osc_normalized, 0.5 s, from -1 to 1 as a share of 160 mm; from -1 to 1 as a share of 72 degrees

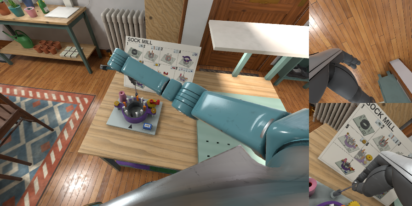R 607 -107 939, -2 2 -100, 74 -67 -3, 0, tips 15 39 124, 17 49 125, 6 44 67. L -259 381 640, -95 20 -25, -27 -9 96, 96, tips 15 12 123, 21 -106 124, 4 -106 125. Base. Head -21 54. Camera 113 -26 1428, 55 -21 -81, -36 -93 0

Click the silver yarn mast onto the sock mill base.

[-0.004, 0.003, 0.039, 0.000, 0.000, 0.000, 1.00, 0.000, 0.000, 0.000, 0.000, 0.000, 0.000, 0.000, 0.000, 0.000, 0.000, 0.000, 0.000, 0.000, 0.000, 0.000, -1.00, 0.000, 0.000, 0.000, 0.000, 0.000, 0.000, 0.000, 0.000, 0.000, 0.000, 0.000, 0.000, 0.000, 0.000]
